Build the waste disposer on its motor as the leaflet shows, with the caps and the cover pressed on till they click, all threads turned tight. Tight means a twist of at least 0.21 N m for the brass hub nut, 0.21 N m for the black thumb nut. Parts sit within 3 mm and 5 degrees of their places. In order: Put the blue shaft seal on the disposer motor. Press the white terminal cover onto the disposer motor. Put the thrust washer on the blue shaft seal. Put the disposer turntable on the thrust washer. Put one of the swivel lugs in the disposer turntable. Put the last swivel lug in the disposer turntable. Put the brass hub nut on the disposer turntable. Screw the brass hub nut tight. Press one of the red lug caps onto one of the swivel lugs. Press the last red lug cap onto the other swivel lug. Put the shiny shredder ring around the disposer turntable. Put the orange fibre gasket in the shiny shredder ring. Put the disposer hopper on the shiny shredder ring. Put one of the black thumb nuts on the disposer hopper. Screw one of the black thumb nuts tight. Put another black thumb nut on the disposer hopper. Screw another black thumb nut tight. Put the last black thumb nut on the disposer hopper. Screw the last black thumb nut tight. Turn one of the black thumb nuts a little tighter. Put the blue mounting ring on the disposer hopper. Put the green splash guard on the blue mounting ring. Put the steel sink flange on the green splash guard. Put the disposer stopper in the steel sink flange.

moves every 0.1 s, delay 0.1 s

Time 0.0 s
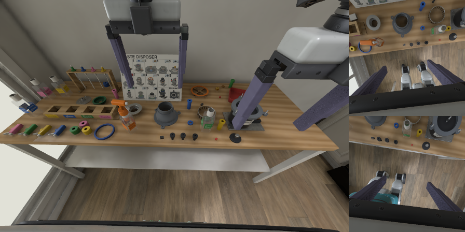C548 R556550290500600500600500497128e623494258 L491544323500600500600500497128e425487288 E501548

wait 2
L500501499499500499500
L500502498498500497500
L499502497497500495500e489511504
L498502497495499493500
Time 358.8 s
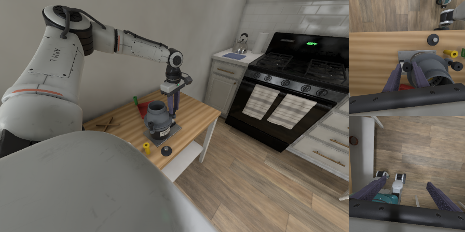C542 R582552237500600500571500429128e609496167 L503598373500600501446500416035e441506339 E545542

L500500500500448499500
L500500500500448499500
L500500500499449500500
L500500500500449500500
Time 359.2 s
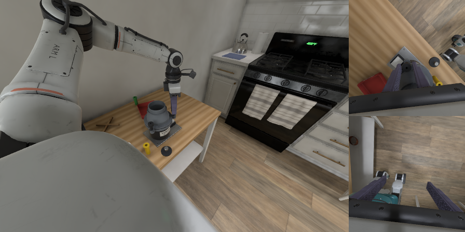C542 R582552237500600500571500429128e609496167 L503598373500600501522501403035e442503338 E545542

L500500500500449500500e508488496
L500500500500448500500
L500500500500448500500
L500500500500449499500e504494497
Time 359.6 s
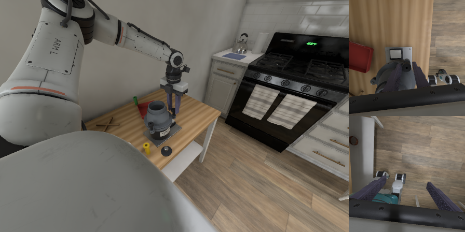C542 R582552237500600500571500429128e609496167 L503598373500600500585501447035e446499337 E545542

L500500500500449499500e502497498
L500500500500448500500e500500500
L500500500500448500500
L500500500500449499500e499501500
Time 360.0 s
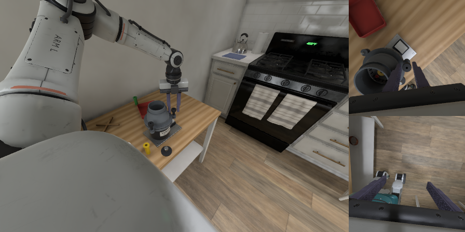C542 R582552237500600500571500429128e609496167 L503598373500600500597500523035e448497336 E545542

L500499500500449499500e497502501
L499500500500449500500e498502501
L500500500500449500500
L500501500500448499500
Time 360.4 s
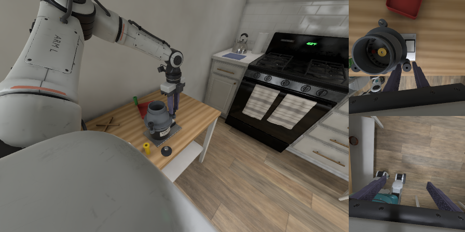C542 R582552237500600500571500429128e609496167 L503598373500600501552500585035e447497336 E545542

L501499500500452499500
L500500500500470500500
hold
hold
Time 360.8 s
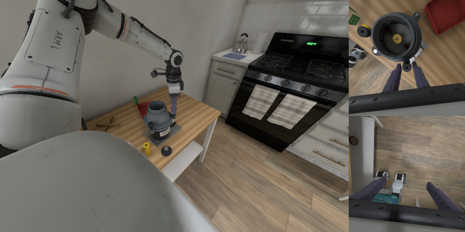C542 R582552237500600500571500429128e609496167 L503598373500600500490500599035e450494334 E545542

hold
L500500500500500500465
hold
hold
hold
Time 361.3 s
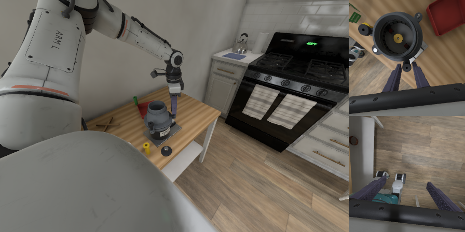C542 R582552237500600500571500429128e609496167 L503598373500600500488500599035e451494334 E545542

L500500500
hold
L500500500500512500500
L500500500500532500500
L500500500500545500500
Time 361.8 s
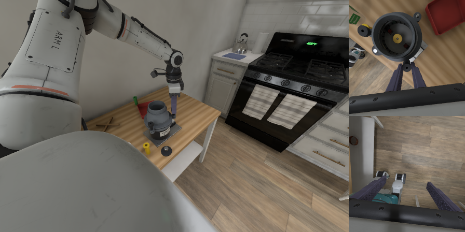C542 R582552237500600500571500429128e609496167 L503598373500600500496500600025e450494335 E545542

L500500500500549500500
L500500500500549500500
L500500500500549500500
L500500500500550501500
